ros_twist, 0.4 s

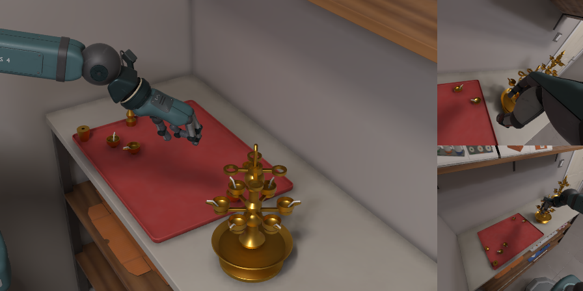R 502 -192 240, 28 20 -94, 62 -78 2, 27, tips 15 18 124, 15 76 126, 6 44 74. Base. Camera -29 -1129 930, 46 70 -55, 83 -55 0

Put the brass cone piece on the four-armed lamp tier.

twist: {linear: {x: -0.013, y: 0.227, z: -0.075}, angular: {x: -0.02, y: 0.04, z: 0.49}}
gripper: {position: 0.027}
thumb: {thumb_x: 0.000, thumb_y: 0.000, thumb_z: 0.000}
index: {index_x: 0.000, index_y: 0.000, index_z: 0.000}
middle: {middle_x: 0.000, middle_y: 0.000, middle_z: 0.000}
cmd_vel: {linear: {x: 0.000, y: 0.000}, angular: {z: 0.000}}
